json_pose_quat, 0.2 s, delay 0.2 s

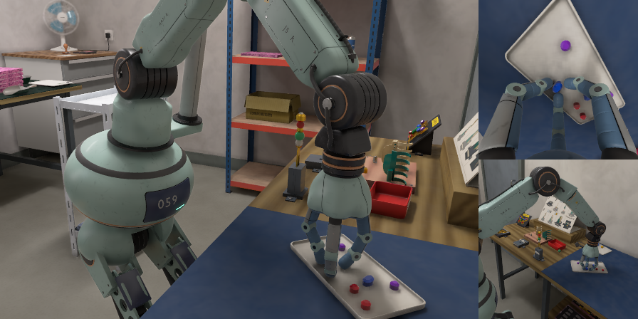R 534 -105 819, 0 0 -100, 99 -15 0, 22, tips 0 -19 147, 16 10 146, -17 10 147. Base. Camera 773 -633 1172, -60 73 -32, 77 64 2
{"arm": {"position": [0.534, -0.105, 0.819], "rotation": [0.000, -0.758, -0.652, 0.001], "gripper": 0.022, "thumb": [0.000, -0.019, 0.147], "index": [0.016, 0.010, 0.146], "middle": [-0.017, 0.010, 0.147]}, "base": [0.000, 0.000, 0.000]}

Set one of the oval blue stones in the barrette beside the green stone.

{"arm": {"gripper": 0.012, "thumb": [0.000, -0.014, 0.147], "index": [0.012, 0.007, 0.146], "middle": [-0.013, 0.007, 0.147]}}
